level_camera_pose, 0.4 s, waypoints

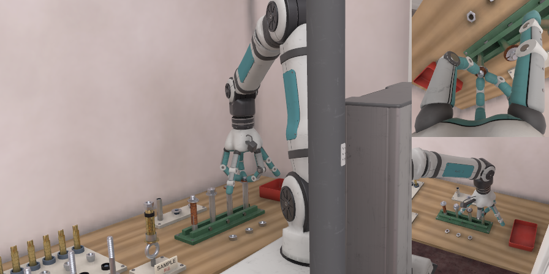R 86 418 1388, 0 100 0, -71 0 71, 16, tips 0 -16 133, 100 -32 140, 10 14 133, -9 13 133, -100 -32 140. Camera 1337, -1 20 98, 100 5 0
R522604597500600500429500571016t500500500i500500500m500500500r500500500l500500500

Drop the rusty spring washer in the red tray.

R522602597500600500429500571001t500503498i500499500m498497498r502497498l499500500
